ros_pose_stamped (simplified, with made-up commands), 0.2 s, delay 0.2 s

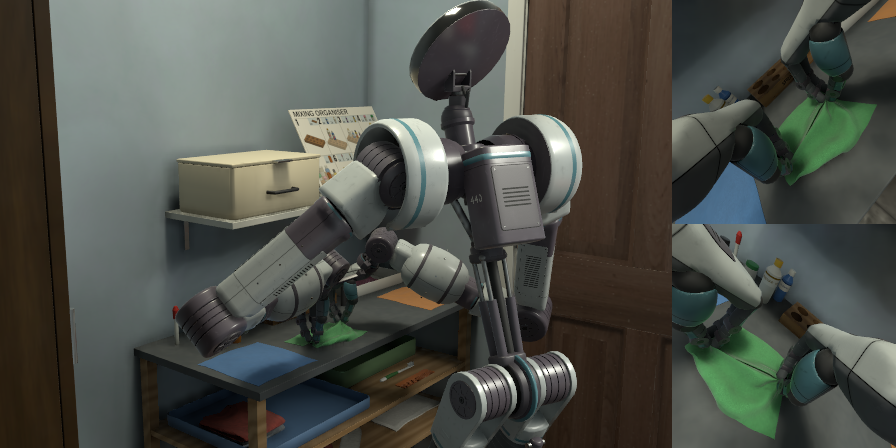R 552 42 41, 1 -1 -100, 84 54 0, 0, tips 21 51 151, 29 69 154, 6 67 153. L 483 169 28, -1 0 -100, -100 -6 1, 0, tips 20 -44 153, 29 -60 154, 6 -57 153. Base. Camera -1296 1068 718, 86 -47 -19, -48 -88 0
right_pose: {position: {x: 0.5518, y: 0.0423, z: 0.0408}, orientation: {x: 0.479, y: 0.878, z: -0.002, w: 0.004}}
right_gripper: {position: 0.0000}
right_thumb: {thumb_x: 0.0215, thumb_y: 0.0512, thumb_z: 0.1508}
right_index: {index_x: 0.0294, index_y: 0.0691, index_z: 0.1536}
right_middle: {middle_x: 0.0063, middle_y: 0.0668, middle_z: 0.1527}
left_pose: {position: {x: 0.4831, y: 0.1688, z: 0.0281}, orientation: {x: 0.729, y: -0.684, z: -0.004, w: 0.003}}
left_gripper: {position: 0.0000}
left_thumb: {thumb_x: 0.0204, thumb_y: -0.0437, thumb_z: 0.1532}
left_index: {index_x: 0.0293, index_y: -0.0599, index_z: 0.1539}
left_middle: {middle_x: 0.0059, middle_y: -0.0574, middle_z: 0.1525}
base: {forward: 0.0000, left: 0.0000, turn_left: 0.000}

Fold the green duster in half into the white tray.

right_pose: {position: {x: 0.5517, y: 0.0423, z: 0.0406}, orientation: {x: 0.479, y: 0.878, z: -0.002, w: 0.004}}
right_thumb: {thumb_x: 0.0224, thumb_y: 0.0569, thumb_z: 0.1489}
right_index: {index_x: 0.0292, index_y: 0.0629, index_z: 0.1515}
right_middle: {middle_x: 0.0062, middle_y: 0.0675, middle_z: 0.1526}
left_pose: {position: {x: 0.4857, y: 0.1695, z: 0.0379}, orientation: {x: 0.729, y: -0.684, z: -0.004, w: 0.003}}
left_thumb: {thumb_x: 0.0229, thumb_y: -0.0572, thumb_z: 0.1492}
left_index: {index_x: 0.0288, index_y: -0.0513, index_z: 0.1512}
left_middle: {middle_x: 0.0060, middle_y: -0.0572, middle_z: 0.1521}
base: {forward: -0.0001, left: 0.0000, turn_left: 0.000}
